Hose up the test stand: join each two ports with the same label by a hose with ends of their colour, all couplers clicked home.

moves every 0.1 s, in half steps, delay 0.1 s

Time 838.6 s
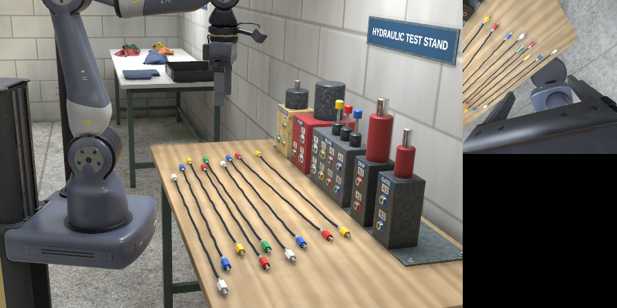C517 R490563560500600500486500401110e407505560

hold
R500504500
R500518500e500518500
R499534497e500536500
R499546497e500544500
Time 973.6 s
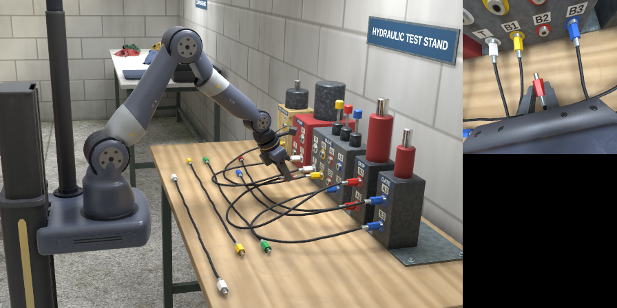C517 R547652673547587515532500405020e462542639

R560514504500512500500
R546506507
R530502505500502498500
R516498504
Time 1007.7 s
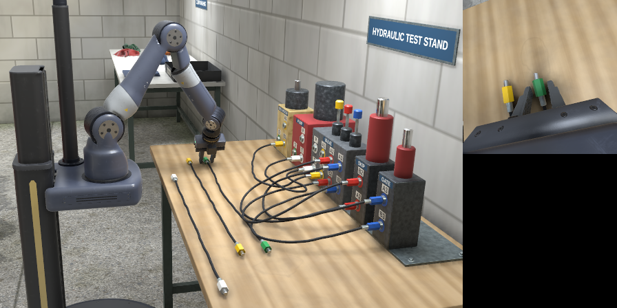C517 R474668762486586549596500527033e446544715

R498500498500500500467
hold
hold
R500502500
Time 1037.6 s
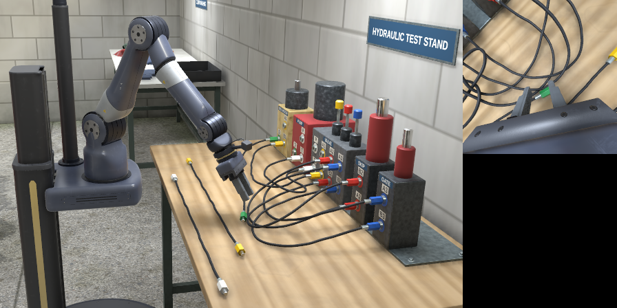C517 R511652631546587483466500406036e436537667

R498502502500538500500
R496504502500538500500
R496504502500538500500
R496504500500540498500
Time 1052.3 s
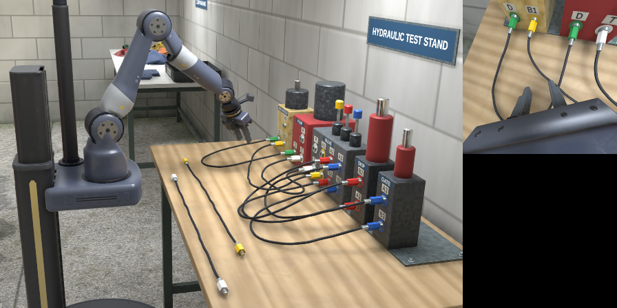C517 R509643752533587537574500432036e434535707

R423500506500462500500
R423502506500462500500
R421504508500462502500
R421504508500462502500
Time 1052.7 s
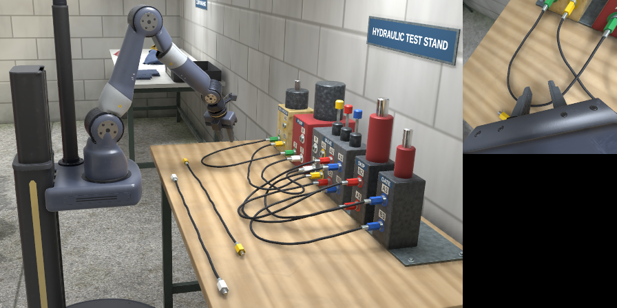C517 R492643753522587545590500456036e427531705

R423506506500464500500
R423508506500464500500
R423512506500462500500
R423516508500462500500
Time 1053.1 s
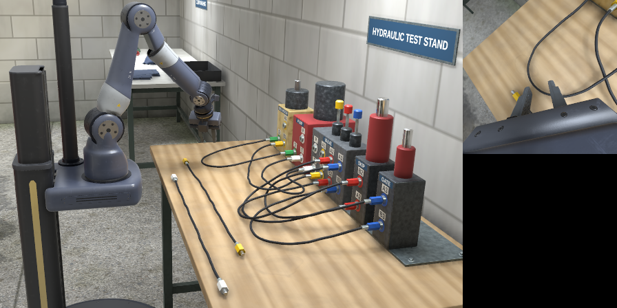C517 R475645755509587549599500483036e422529703

R425522506500462500500
R431528505500462502500
R441534504500464502500
R460536502500470500500
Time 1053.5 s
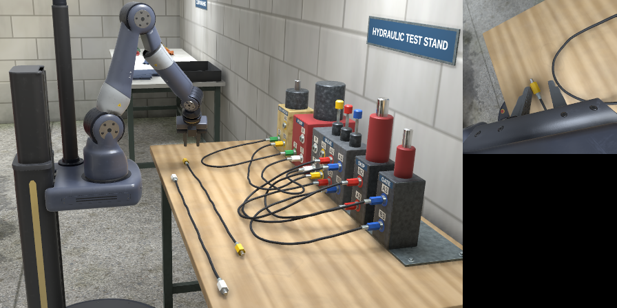C517 R459650757494587549599500512036e422529705

R476532499500476500500
R488522499
R496510500500496500500
R500502498
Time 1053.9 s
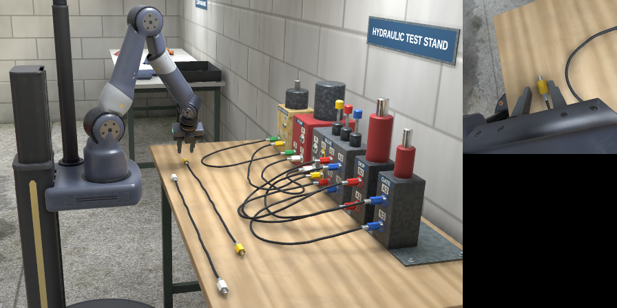C517 R454657757487587548597500526036e427532709

R500500498
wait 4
R500500498
hold
hold
R500500500
hold
R500502500502500500497
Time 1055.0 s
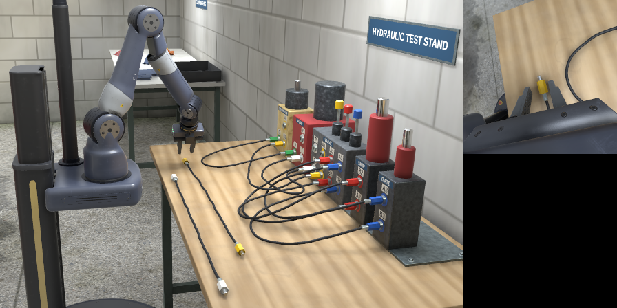C517 R455657757487587548597500526036e428532709

R500514500
R500530500500500502500
R500540500500498500500
R500544500
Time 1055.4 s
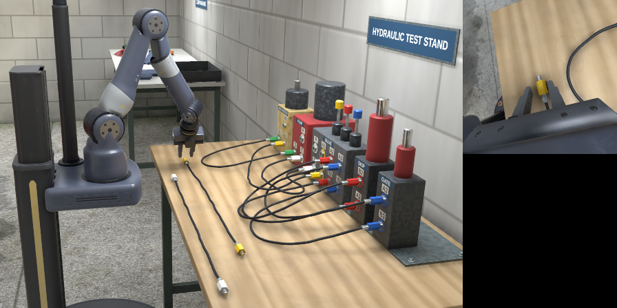C517 R455662757486587548596500526033e431534711

R500534498500498500500
R500518498
R500506500
hold
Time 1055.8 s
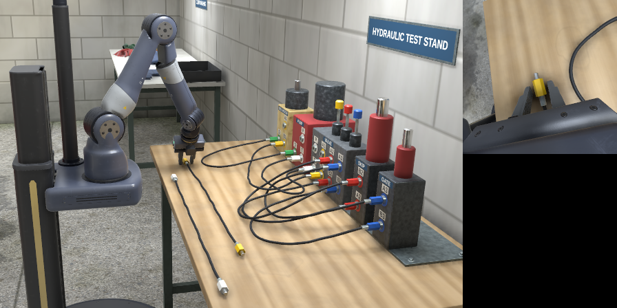C517 R455668757486587548596500528033e438538715

hold
R498500500500500500467
hold
hold
hold
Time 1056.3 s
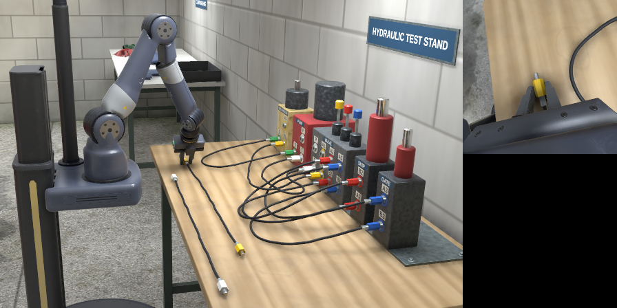C517 R455668758486587548596500528021e438538715

hold
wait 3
R500492498
R502480500
R506460503502506500500
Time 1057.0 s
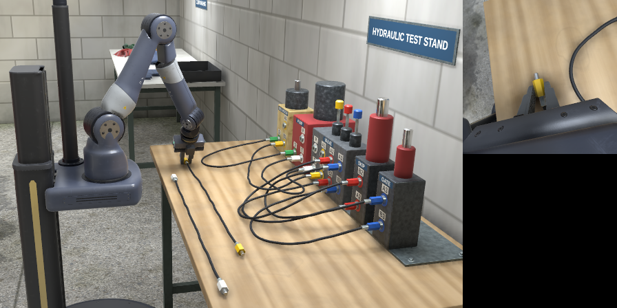C517 R455667757486587548596500528020e437538714

R510444503502514500500
R517436506500524500500
R525436511500532500500
R533438516500536500500
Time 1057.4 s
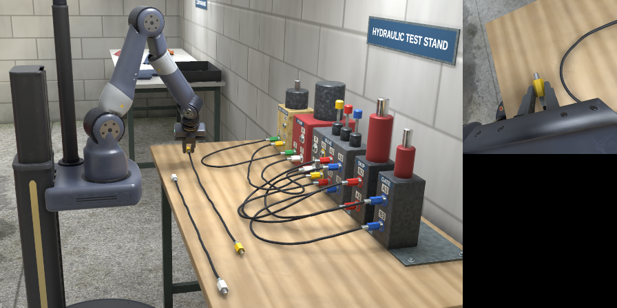C517 R458655759493587550599500514020e428532709

R538442516500536500500
R544448519502536500500
R550452519502538498500
R554458520500538498500
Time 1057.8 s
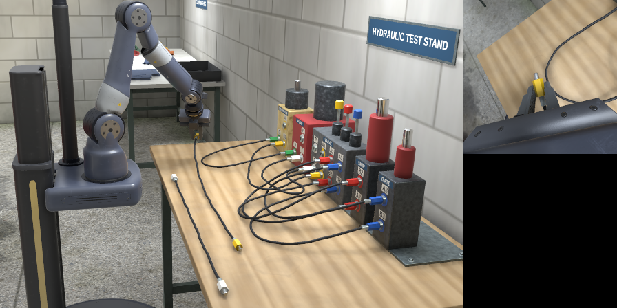C517 R467643763506586550599500487020e418528705

R556464522500536500500
R560470523502536500500
R562476521502538500500
R562482519500538500500
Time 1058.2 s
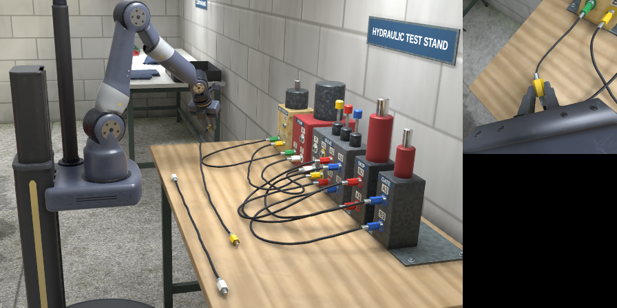C517 R480636768520586546592500460020e417528706

R564486521500536500500
R564492519500536500500
R567496517500538500500
R567498517502538500500
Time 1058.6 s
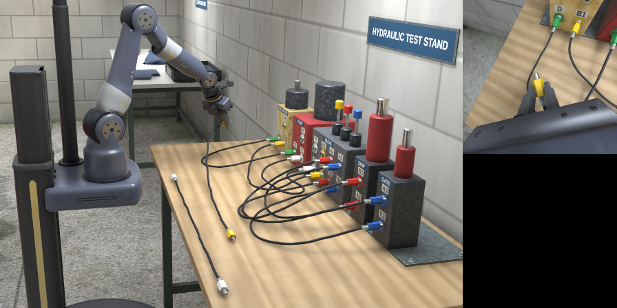C517 R494634772532587538577500436020e422530710

R565500515502536500500
R567504515500538500500
R565506513500538500500
R565506513500538498500
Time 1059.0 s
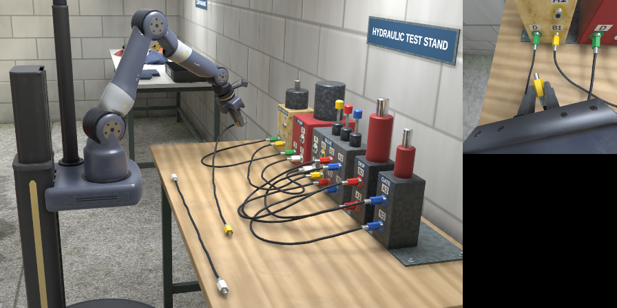C517 R509634776541587528556500417020e429535717

R565506511500536498500
R563506509502536500500
R559504508502534500500
R551502508500522500500
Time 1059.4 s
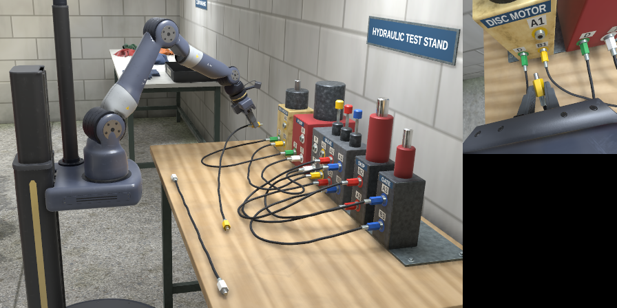C517 R524636779548587516531500405020e438542724

R544502507500512500500
R534500506
R524498503
R512496499
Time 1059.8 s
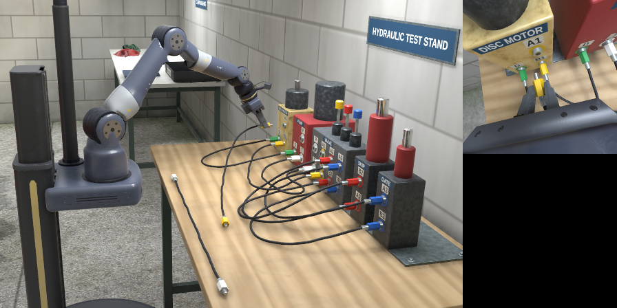C517 R533637781549587512523500403020e444549728

R504496498
hold
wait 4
R496496498
hold
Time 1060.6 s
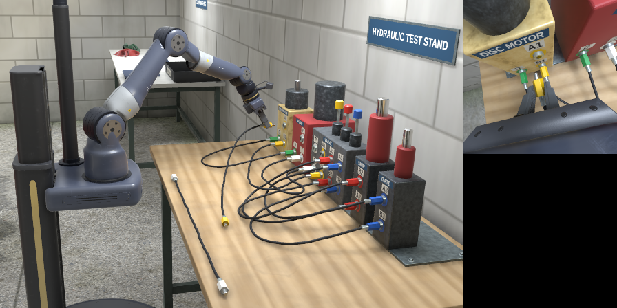C517 R535636781549587512523500403020e445550729

hold
hold
R505498492
R514498485
R522498486500500502500
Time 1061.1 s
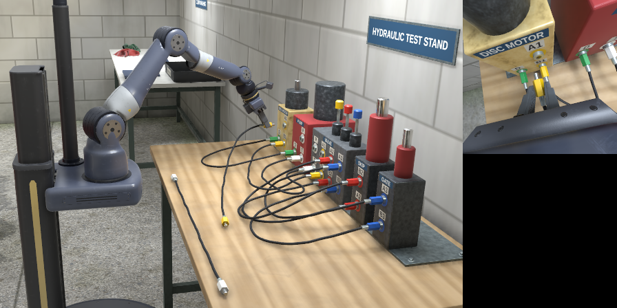C517 R535636781549587512523500403020e445550728

R523498490
R521498494
R519498496
R518498500
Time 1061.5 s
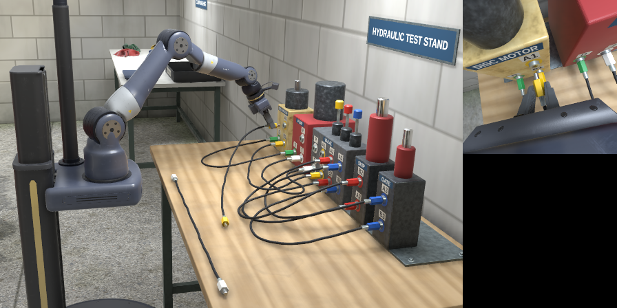C517 R540636779548587512524500403020e448552728

R520498502
R524496505
R528496505500500498500
R534496506
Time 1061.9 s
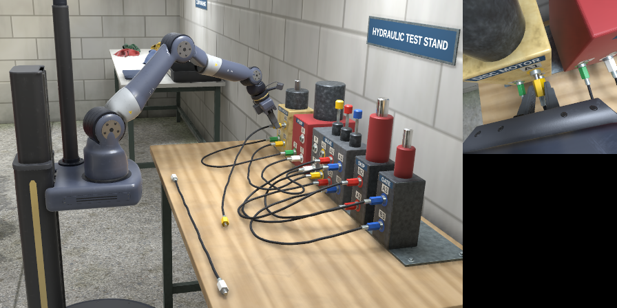C517 R544636780547587511524500403020e451556729

R536494506503500494500
R536496506
R530494505
hold
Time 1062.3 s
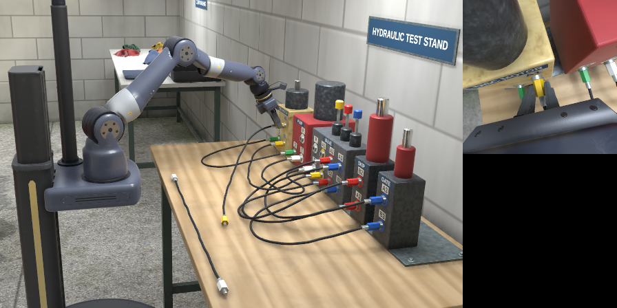C517 R546636781546588511523500403020e454559730

R528494505
R510496501503500494500
R494496497
R492496495502500496500
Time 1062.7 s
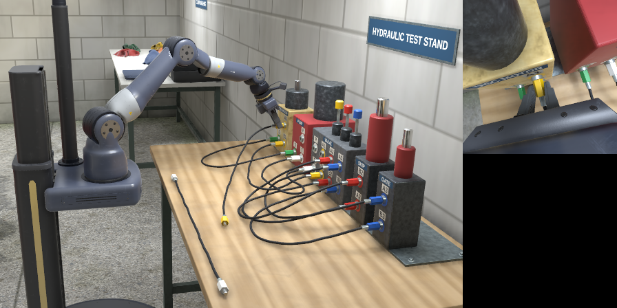C517 R546636781547588511524500403020e453558730

R492496495
hold
hold
R496498496500500500516
R496496496
